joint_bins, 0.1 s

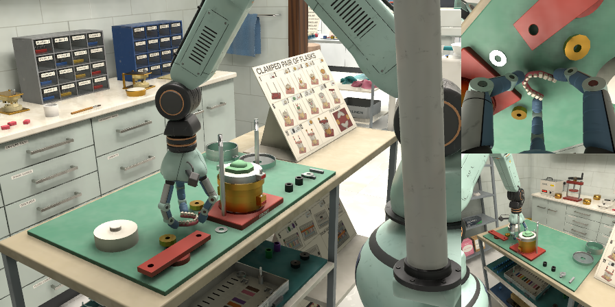R joints -18 28 114 -4 32 -3, 414 144 40, 0 0 -100, 91 42 0, 52, tips 0 -31 146, 31 16 146, -32 16 146. Torso joints 290. Base. Camera -246 839 499, 58 -75 -32, -80 -60 -4

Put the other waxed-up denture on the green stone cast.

128 119 126 129 139 127 68 128 128 128 128 128 128 128 128 128 128 128 128 128
